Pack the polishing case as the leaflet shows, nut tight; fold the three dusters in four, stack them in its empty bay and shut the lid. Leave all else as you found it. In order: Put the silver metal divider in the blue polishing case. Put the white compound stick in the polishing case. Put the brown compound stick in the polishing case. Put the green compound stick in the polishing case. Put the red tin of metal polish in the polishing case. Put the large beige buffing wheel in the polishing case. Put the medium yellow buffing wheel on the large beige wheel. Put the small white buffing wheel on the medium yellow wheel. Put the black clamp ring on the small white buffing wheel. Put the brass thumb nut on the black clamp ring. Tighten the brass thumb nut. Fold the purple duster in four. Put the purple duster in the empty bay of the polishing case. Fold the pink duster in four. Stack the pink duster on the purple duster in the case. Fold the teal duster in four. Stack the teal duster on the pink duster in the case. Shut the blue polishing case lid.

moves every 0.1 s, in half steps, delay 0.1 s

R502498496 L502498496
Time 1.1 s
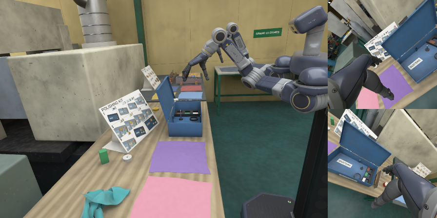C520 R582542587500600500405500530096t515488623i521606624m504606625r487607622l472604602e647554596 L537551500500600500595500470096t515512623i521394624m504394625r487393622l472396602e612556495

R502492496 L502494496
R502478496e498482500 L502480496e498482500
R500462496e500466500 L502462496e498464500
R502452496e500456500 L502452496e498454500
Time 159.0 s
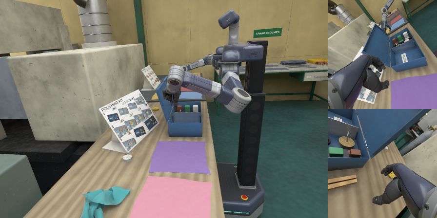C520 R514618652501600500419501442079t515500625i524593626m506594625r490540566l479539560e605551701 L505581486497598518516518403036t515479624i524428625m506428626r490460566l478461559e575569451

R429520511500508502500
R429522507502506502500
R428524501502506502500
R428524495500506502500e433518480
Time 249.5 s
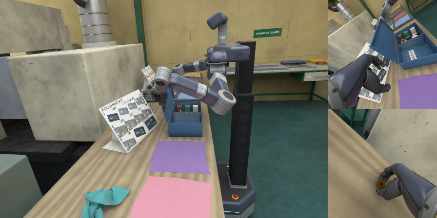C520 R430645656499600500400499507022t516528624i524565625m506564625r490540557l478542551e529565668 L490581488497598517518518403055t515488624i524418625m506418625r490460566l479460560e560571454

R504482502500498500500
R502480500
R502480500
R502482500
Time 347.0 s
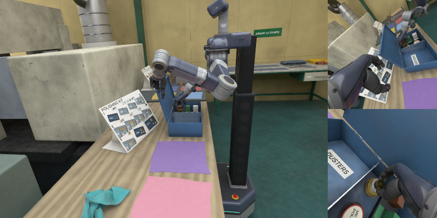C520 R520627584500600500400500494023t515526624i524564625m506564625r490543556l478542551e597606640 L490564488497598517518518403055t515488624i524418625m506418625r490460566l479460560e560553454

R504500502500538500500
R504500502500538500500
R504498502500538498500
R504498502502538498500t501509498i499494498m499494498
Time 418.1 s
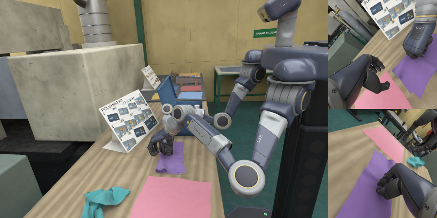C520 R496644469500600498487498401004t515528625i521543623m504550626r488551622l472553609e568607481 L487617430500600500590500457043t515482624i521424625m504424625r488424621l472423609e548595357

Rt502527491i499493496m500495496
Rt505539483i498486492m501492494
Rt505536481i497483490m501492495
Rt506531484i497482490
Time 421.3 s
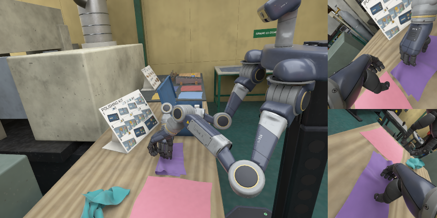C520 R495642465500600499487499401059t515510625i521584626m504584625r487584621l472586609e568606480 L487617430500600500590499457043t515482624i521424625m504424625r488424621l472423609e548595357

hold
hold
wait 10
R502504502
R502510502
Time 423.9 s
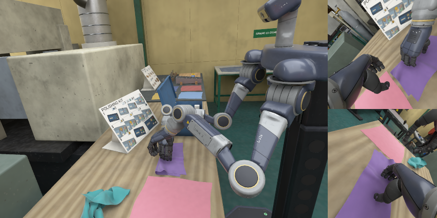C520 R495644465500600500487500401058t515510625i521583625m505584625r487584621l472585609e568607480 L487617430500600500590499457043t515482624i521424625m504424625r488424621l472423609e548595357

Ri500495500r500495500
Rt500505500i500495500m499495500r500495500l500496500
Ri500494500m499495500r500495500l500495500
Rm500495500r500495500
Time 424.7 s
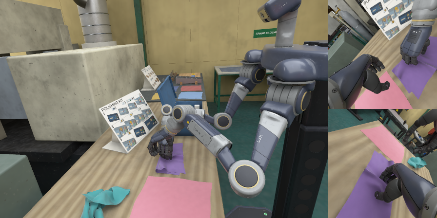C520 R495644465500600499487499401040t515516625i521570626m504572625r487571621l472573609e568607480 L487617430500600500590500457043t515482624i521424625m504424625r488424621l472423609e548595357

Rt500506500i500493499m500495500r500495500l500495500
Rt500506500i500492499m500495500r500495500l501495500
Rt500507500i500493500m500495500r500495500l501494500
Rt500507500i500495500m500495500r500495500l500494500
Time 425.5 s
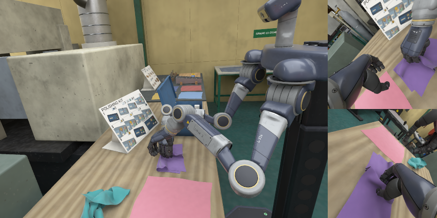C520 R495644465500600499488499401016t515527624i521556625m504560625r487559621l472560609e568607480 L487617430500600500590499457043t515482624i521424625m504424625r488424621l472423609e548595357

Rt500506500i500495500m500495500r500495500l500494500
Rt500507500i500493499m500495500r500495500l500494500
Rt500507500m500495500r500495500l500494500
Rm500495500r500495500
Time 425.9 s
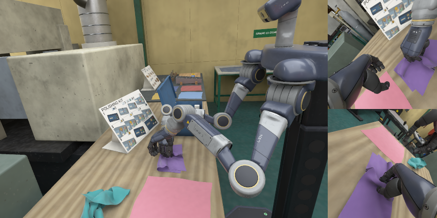C520 R495644465500600499488499401006t515531625i522551626m504554626r487553622l472552610e568607480 L487617430500600500590500457043t515482624i521424625m504424625r488424621l472423609e548595357

Rt500502499m500494500r500495500
Rt501511497i499495498m500498499
Rt503526491i498487495m501495497
Rt505539482i497481491m501492494
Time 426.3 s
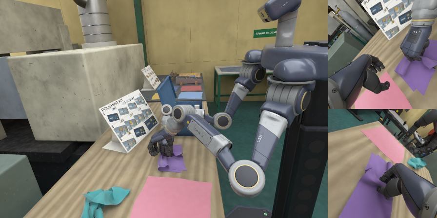C520 R495644465500600499488499401002t515533625i522550625m504550626r487547622l472549609e568607480 L487617430500600500590500457043t515482624i521424625m504424625r488424621l472423609e548595357

Rt505541479i497478489m501490494
hold
Rt505540479
Ri497477488
Rm500489494
hold
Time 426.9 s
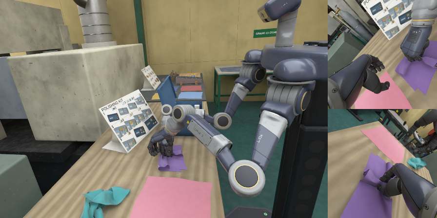C520 R495644465500600499488499401000t515537624i521551626m505550625r487547622l472549609e568607480 L487617430500600500590500457043t515482624i521424625m504424625r488424621l472423609e548595357

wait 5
R504506500500500500500
hold
hold
hold
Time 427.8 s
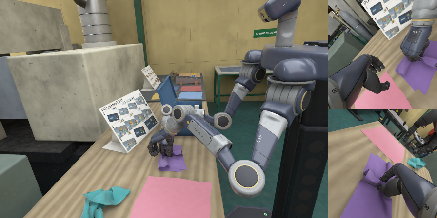C520 R495644465500600499488499401000t515537624i521551626m507551625r487547622l472549609e568607480 L487617430500600500590500457043t515482624i521424625m504424625r488424621l472423609e548595357

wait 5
R504500500
R504496500
R502490500e497494492
R502482500
R504476500
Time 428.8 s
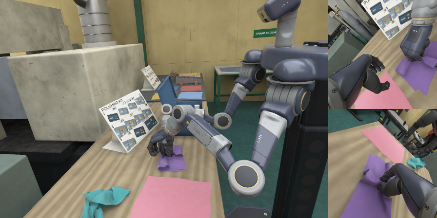C520 R495643465500600499488499401000t515537625i521551626m507551625r487547622l472549609e568607479 L487617430500600500590499457043t515482624i521424625m504424625r488424621l472423609e548595357

R504474500
R502470502500502500500
R502468502
R502468502
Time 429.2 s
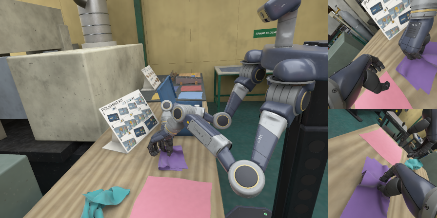C520 R495637465500600499487499401000t515537625i521551626m507551625r487547622l472549609e567606479 L487617430500600500590499457043t515482624i521424625m504424625r488424621l472423609e548595357

R504470502
R504470502
R506470502
R506470502
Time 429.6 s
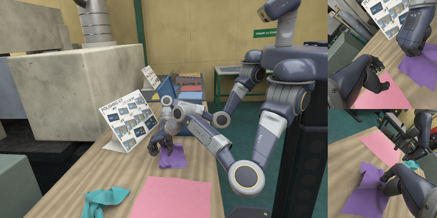C520 R496631466500600499487499401000t515537625i521551626m507551625r487547622l472549609e565604478 L487617430500600500590499457043t515482624i521424625m504424625r488424621l472423609e548595357

R504468502
R504470502
R504470502
R504468502
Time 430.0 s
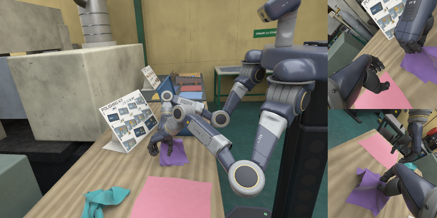C520 R496624466500600499487499401000t515537625i521551626m507551625r487547622l472549609e564603478 L487617430500600500590499457043t515482624i521424625m504424625r488424621l472423609e548595357

R506468502
R506470502
R504470502
R504470502
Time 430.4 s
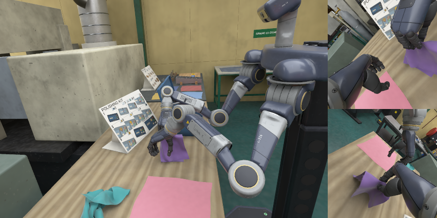C520 R497618466500600499487499401000t515537625i521551626m507551625r487547622l472549609e562601477 L487617430500600500590499457043t515482624i521424625m504424625r488424621l472423609e548595357

R504470502
R502468502e487492515
R504472502e488502537
R506478504e491506542
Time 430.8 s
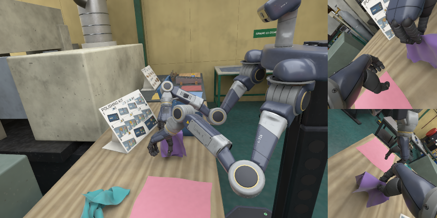C520 R497611466500600499487499401000t515537625i521551626m507551625r487547622l472549609e560599478 L487617430500600500590500457043t515482624i521424625m504424625r488424621l472423609e548595357

R506482504e492502532
R504486502e493498522
R504490500e493498516
R502494500e495498510
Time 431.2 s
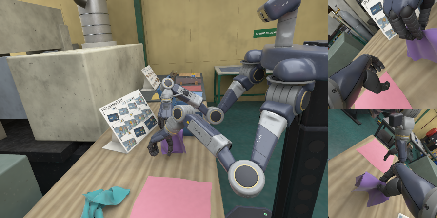C520 R497608467500600499487499401000t515537625i521551626m507551625r487547622l472549609e558600485 L487617430500600500590499457043t515482624i521424625m504424625r488424621l472423609e548595357

hold
hold
R504498500
hold
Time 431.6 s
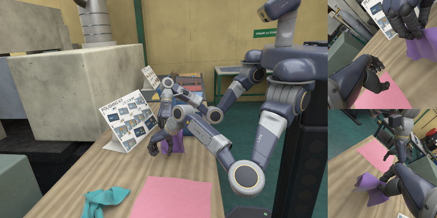C520 R497607466500600499487499401000t515537625i521551626m507551625r487547622l472549609e558600486 L487617430500600500590499457043t515482624i521424625m504424625r488424621l472423609e548595357

hold
hold
hold
hold
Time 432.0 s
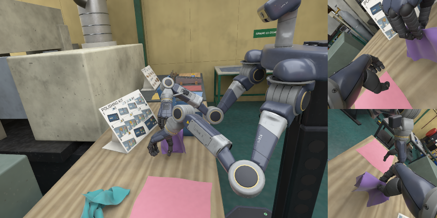C520 R497607466500600499487499401000t515537625i521551626m507551625r487547622l472549609e558600486 L487617430500600500590499457043t515482624i521424625m504424625r488424621l472423609e548595357

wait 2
R502498502
R504494504500502500500
R508490506500506500500e499504512
R511486509500510500500e503508520
R513484511500514500500e505508522
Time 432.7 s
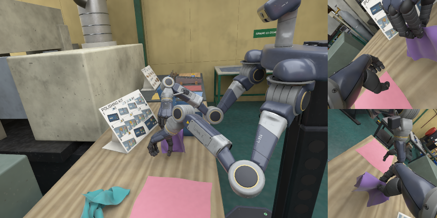C520 R498606467500600499485499401000t515537625i521551626m507551625r487547622l472549609e558600487 L487617430500600500590499457043t515482624i521424625m504424625r488424621l472423609e548595357

R515480513500516500500e504508524
R517478515500518500500e504508526
R517474517500520500500e502506530
R519472517500522500500e502506532
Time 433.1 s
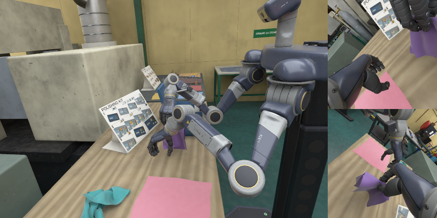C520 R501602469500600499473499404000t515537625i522551626m507551626r487547622l472549609e560602492 L487617430500600500590499457043t515482624i521424625m504424625r488424621l472423609e548595357

R521474517500522498500e504506534
R521474519500522498500e504502536
R521474521502522500500e504502536
R521476521502522500500e504502538
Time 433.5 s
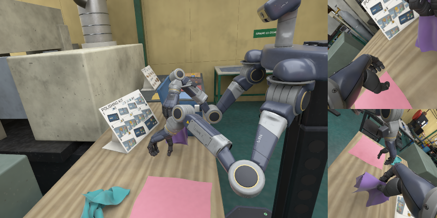C520 R504596473500600500458500409000t515537624i522551626m507551626r487547622l472549609e560603499 L487617430500600500590500457043t515482624i521424625m504424625r488424621l472423609e548595357

R523478523500522500500e505502540
R522480527500524500500e507502543
R522482527500522500500e507500543
R522484527500522498500e507498543
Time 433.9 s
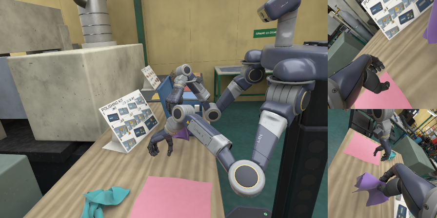C520 R509592478500600501442500418000t515537624i522551626m507551626r487547622l472549609e562604508 L487617430500600500590499457043t515482624i521424625m504424625r488424621l472423609e548595357

R524484530498522498500e509496545
R524482530500522500500e509496547
R522482529500522500500e509492547
R522482529500522500500e509490547
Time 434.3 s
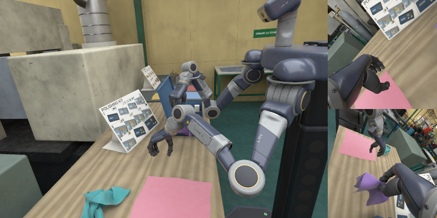C520 R513588485500600500429500429000t515537624i522551626m507551626r487547622l472549609e564603518 L487617430500600500590499457043t515482624i521424625m504424625r488424621l472423609e548595357

R522484531500522500500e511488547
R522486533500522500500e513488547
R522488535500524500500e517488545
R522488537500524500500e519488543
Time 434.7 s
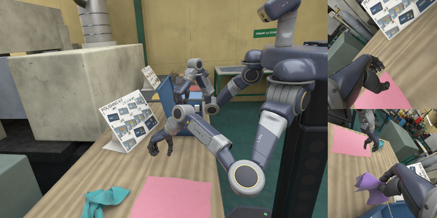C520 R518585491500600500418500442000t515537624i522551626m507551626r487547622l472549609e566601528 L487617430500600500590499457043t515482624i521424625m504424625r488424621l472423609e548595357

R519490541500522500500e521490541
R517494543500522498500e522492539
R517496545500522498500e524492538
R517496545500522500500e528492536
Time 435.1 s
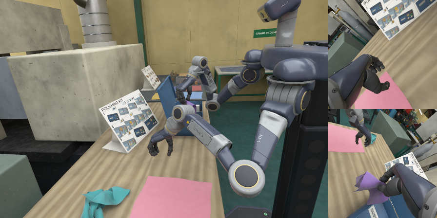C520 R522583500500600500409500458000t514537624i521550626m507552626r487547622l472549609e571599537 L487617430500600500590499457043t515482624i521424625m504424625r488424621l472423609e548595357

R519496545500522500500e530494534
R519496547502522500500e530492532
R517496547502522500500e530492530
R517496545500522500500e530492528
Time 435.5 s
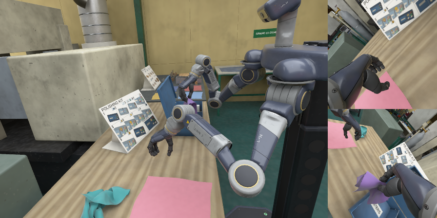C520 R525583511500600500404501473000t514537624i521550626m507552626r487547622l472549609e578597545 L487617431500600500590499457043t515482624i521424625m504424625r488424621l472423609e548595357

R517496547500522500500e530494528
R517496547500522500500e534492528
R515498549500520500500e540490531
R515502551500520500500e544488531
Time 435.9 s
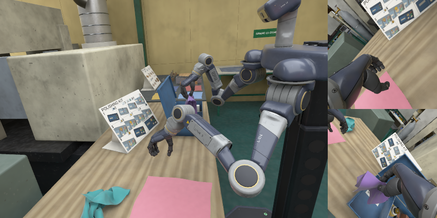C520 R528582521500600500401500490000t514537624i521550626m508552626r487547622l472549609e585596551 L487617431500600500590499457043t515482624i521424625m504424625r488424621l472423609e548595357

R515504553502520500500e552486533
R513504553502518500500e556482532
R511504551500516500500e554482528
R511506549500514500500e551486521
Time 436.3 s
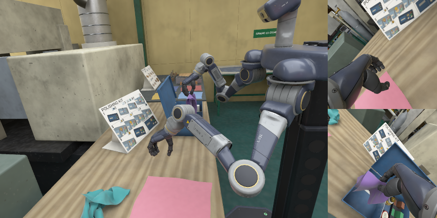C520 R531583533500600501400500504000t514537624i521550626m508552626r487548622l472549609e596593558 L487617431500600500590499457043t515482624i521424625m504424625r488424621l472423609e548595357

R509504543500512500500e545486519
R508502535500510500500e539484517
R506502526500508500500e531486514
R507502518500506500500e523490510
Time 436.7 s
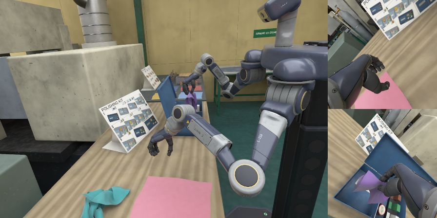C520 R533584542501600500401501514000t514537624i521550626m508552626r487548622l472549609e606589562 L487617431500600499590499457043t515482624i521424625m504424625r488424621l472423609e548595357

R503500510
hold
R502498498
hold
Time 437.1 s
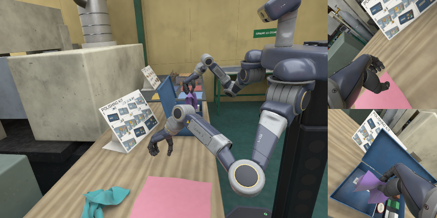C520 R533585545501600500401501516000t514537624i521550626m508552626r487548622l472549609e609588563 L487617431500600499590499457043t515482624i521424625m504424625r488424621l472423609e548595357

hold
hold
hold
hold
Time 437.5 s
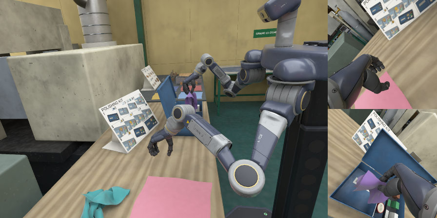C520 R533585545501600500401501516000t514537624i521550626m508552626r487548622l472549609e610588563 L487617431500600499590499457043t515482624i521424625m504424625r488424621l472423609e548595357

hold
hold
R500498496
hold
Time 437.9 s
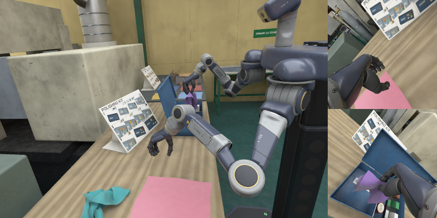C520 R533585545501600500401501516000t514537624i521550626m508552626r487548622l472549609e609588563 L487617431500600499590499457043t515482624i521424625m504424625r488424621l472423609e548595357

R502500498
hold
hold
hold
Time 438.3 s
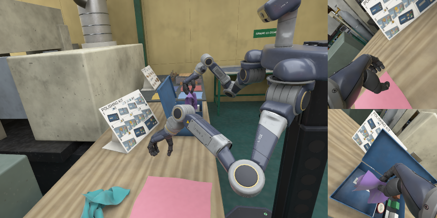C520 R533585545501600500401501516000t514537624i521550626m508552626r487548622l472549609e609588563 L487617431500600499590499457043t515482624i521424625m504424625r488424621l472423609e548595357

hold
hold
hold
hold
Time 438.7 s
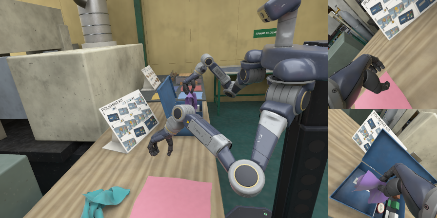C520 R533585545501600500401501516000t514537624i521550626m508552626r487548622l472549609e609588563 L487617431500600499590499457043t515482624i521424625m504424625r488424621l472423609e548595357

hold
hold
hold
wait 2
R504502498
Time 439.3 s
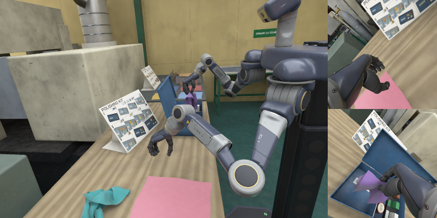C520 R533585545501600500401501516000t514537624i521550626m508552626r487548622l472549609e609588563 L487617431500600499590499457043t515482624i521424625m504424625r488424621l472423609e548595357

R504506498
R504510498500502502500
R506514498
R506518496
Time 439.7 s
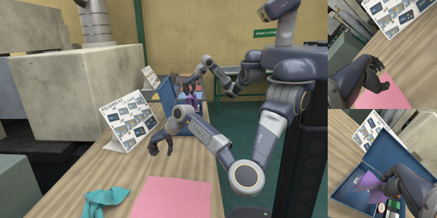C520 R534587545500600500401500517000t514537624i521550626m508552626r487548622l472549609e610590562 L487617431500600499590499457043t515482624i521424625m504424625r488424621l472423609e548595357

R506522496
R508524497
R508526497
R508526499
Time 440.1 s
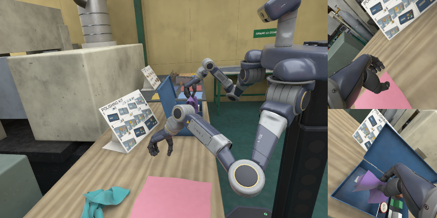C520 R535592544500600500401500517000t514537624i521550626m508552626r487548622l472549609e613594559 L487617431500600499590499457043t515482624i521424625m504424625r488424621l472423609e548595357

R510526497
R512526497
R514524497e523518481
R514524497e523516481
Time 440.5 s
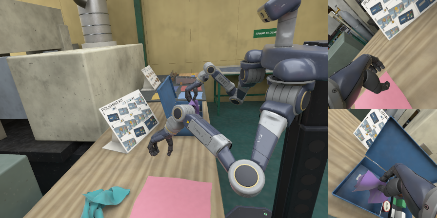C520 R537598544500600500401500517000t513537624i521550626m508552626r487548622l472549609e617599555 L487617431500600499590499457043t515482624i521424625m504424625r488424621l472423609e548595357

R516522495
R518522495
R518522497
R516522497
